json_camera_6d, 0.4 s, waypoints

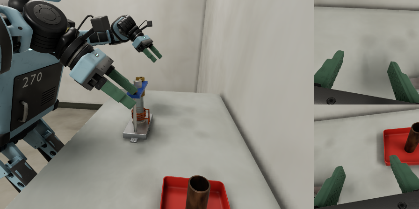R -61 -21 407, 73 59 33, 7 43 -90, 70. L -2 -228 868, 69 72 8, -35 42 -84, 70. Base. Camera 1251, 1 -91 -42
{"right": {"position": [-0.061, -0.021, 0.407], "rotation": [0.676, -0.684, -0.275, 0.065, 0.428, -0.902], "gripper": 0.070}, "left": {"position": [-0.002, -0.228, 0.868], "rotation": [0.635, -0.549, -0.543, -0.348, 0.424, -0.836], "gripper": 0.070}, "base": [0.000, 0.000, 0.000]}

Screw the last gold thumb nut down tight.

{"right": {"position": [-0.061, -0.021, 0.407], "rotation": [0.676, -0.684, -0.275, 0.065, 0.427, -0.902], "gripper": 0.070}, "left": {"position": [-0.001, -0.229, 0.871], "rotation": [0.640, -0.580, -0.504, -0.314, 0.400, -0.861], "gripper": 0.070}, "base": [0.000, 0.000, 0.000]}
